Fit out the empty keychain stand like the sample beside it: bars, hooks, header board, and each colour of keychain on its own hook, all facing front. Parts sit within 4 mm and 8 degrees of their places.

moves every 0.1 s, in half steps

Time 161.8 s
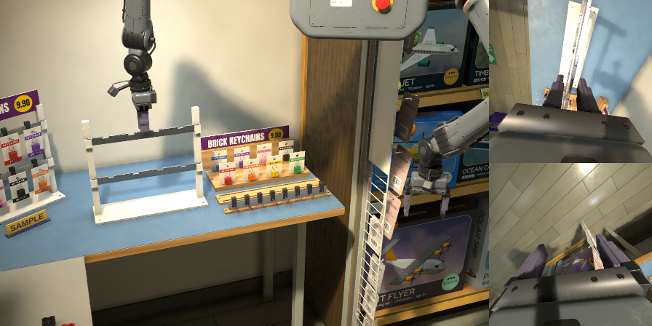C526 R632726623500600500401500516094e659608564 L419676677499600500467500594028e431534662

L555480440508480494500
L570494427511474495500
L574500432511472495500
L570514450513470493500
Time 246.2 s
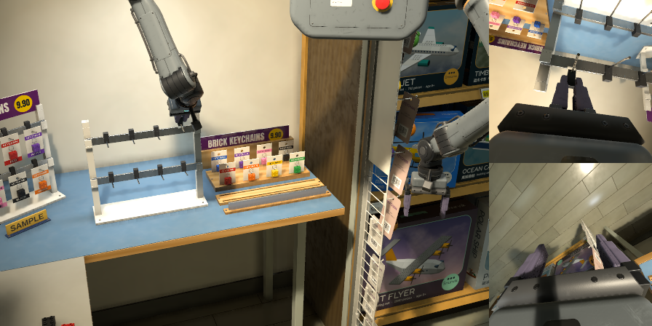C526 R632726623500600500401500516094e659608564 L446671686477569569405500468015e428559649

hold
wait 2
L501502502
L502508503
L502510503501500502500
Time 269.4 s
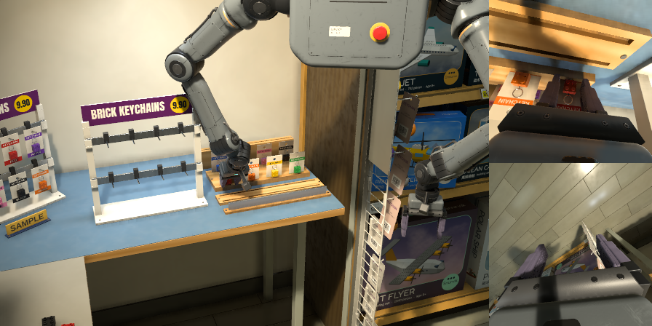C526 R632744623500600500401500516094e659626564 L483744711480580557405499468040e454621673

hold
hold
L500500500500500500478
hold
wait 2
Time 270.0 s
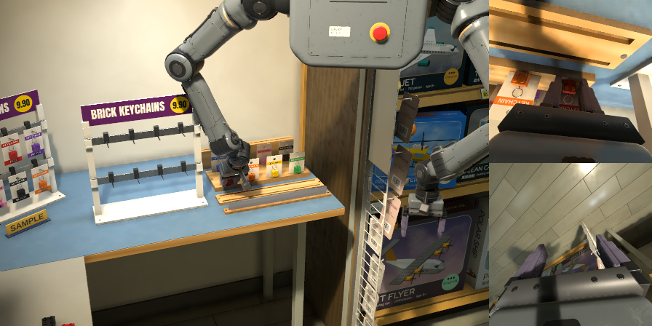C526 R632744623500600500401500516094e659626564 L483744711480580557405499468026e454621673

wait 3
L500500500500502500494
hold
hold
L500480500
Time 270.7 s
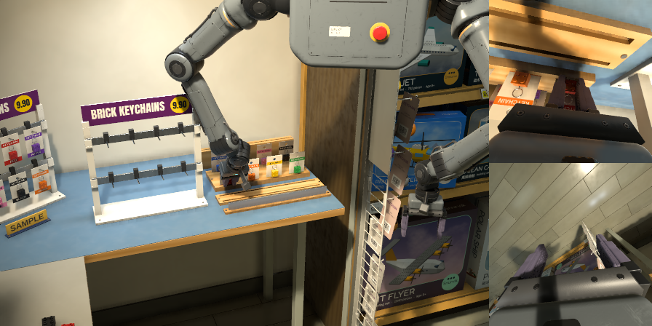C526 R632744623500600500401500516094e659626564 L483744712481580557405499468023e454621673

L500460497
L502454479e477472502
L507456455e482480498
L514464431e489494488
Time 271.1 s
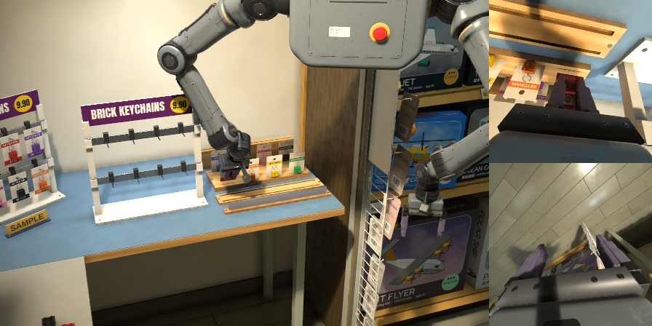C526 R632744623500600500401500516094e659626564 L484734707481580557405499469023e449615672

L517470411e500508483
L516472402502498499500
L511472403e503526463
L492466407e489516447
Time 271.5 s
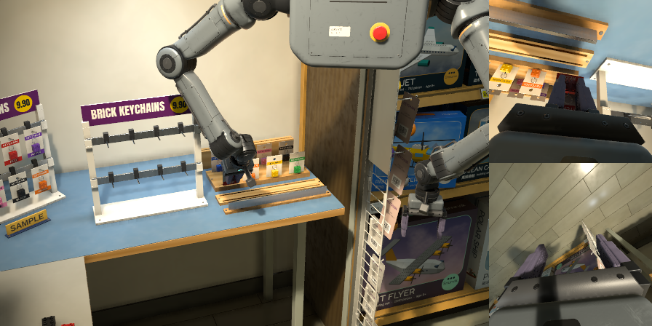C526 R632745623500600500401500516094e659626564 L487727684481580557405500468023e449618667

L469460416e473494436
L443454438e459466443
L424452456e449442453
L418450468
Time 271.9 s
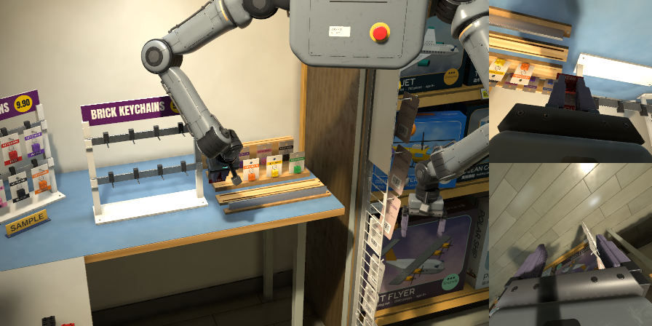C526 R632744623500600500401500516094e659626564 L474716671481580557405500468023e441611655

L416450469
L416452472
L415454470
L416452472
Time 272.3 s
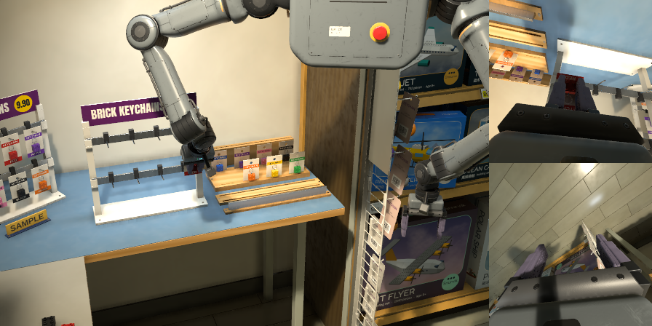C526 R632744623500600500401500516094e659626564 L455706665481580557405500468023e432594652

L416452472
L416460479
L421468490
L438482500
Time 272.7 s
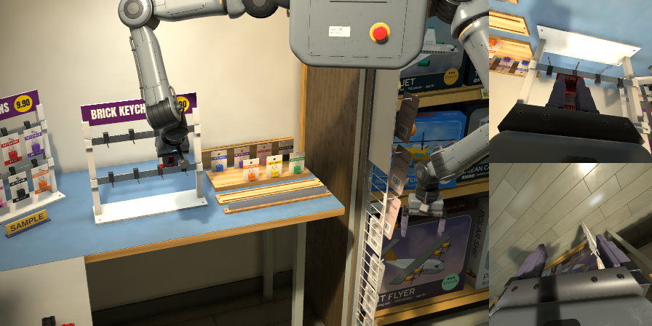C526 R632744623500600500401500516094e659626564 L437697661481580557405500468023e428580651

L457494506
L479500508
hold
hold
L502500499
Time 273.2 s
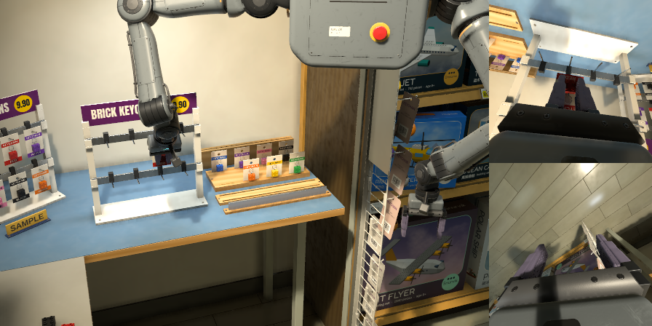C526 R632744623500600500401500516094e659626564 L433697662481580557405500468023e428576651

hold
hold
L497500510498500501500
L495498521
L493500525
